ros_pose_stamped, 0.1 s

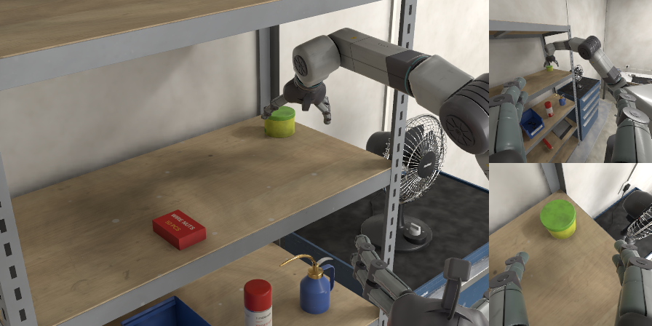R 510 -738 1488, 17 -62 -77, -98 -17 -7, 126, tips 0 -73 145, 12 73 147, -12 73 147. L 349 79 1640, -8 -99 -7, -99 9 -15, 126, tips 0 75 145, 12 -74 147, -12 -74 147. Camera 480 660 2048, 10 -89 -44, -99 -10 -3
right_pose: {position: {x: 0.5101, y: -0.7377, z: 1.4880}, orientation: {x: 0.711, y: -0.614, z: 0.283, w: 0.193}}
right_gripper: {position: 0.1261}
right_thumb: {thumb_x: 0.0000, thumb_y: -0.0734, thumb_z: 0.1454}
right_index: {index_x: 0.0115, index_y: 0.0726, index_z: 0.1468}
right_middle: {middle_x: -0.0115, middle_y: 0.0726, middle_z: 0.1468}
left_pose: {position: {x: 0.3495, y: 0.0794, z: 1.6398}, orientation: {x: 0.455, y: -0.572, z: 0.500, w: 0.464}}
left_gripper: {position: 0.1261}
left_thumb: {thumb_x: 0.0000, thumb_y: 0.0752, thumb_z: 0.1454}
left_index: {index_x: 0.0115, index_y: -0.0741, index_z: 0.1465}
left_middle: {middle_x: -0.0115, middle_y: -0.0741, middle_z: 0.1465}

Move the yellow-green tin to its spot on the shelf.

right_pose: {position: {x: 0.5345, y: -0.7725, z: 1.4894}, orientation: {x: 0.736, y: -0.572, z: 0.290, w: 0.217}}
right_thumb: {thumb_x: 0.0000, thumb_y: -0.0731, thumb_z: 0.1456}
right_index: {index_x: 0.0115, index_y: 0.0727, index_z: 0.1471}
right_middle: {middle_x: -0.0115, middle_y: 0.0727, middle_z: 0.1471}
left_pose: {position: {x: 0.3499, y: 0.0784, z: 1.6397}, orientation: {x: 0.455, y: -0.572, z: 0.500, w: 0.464}}
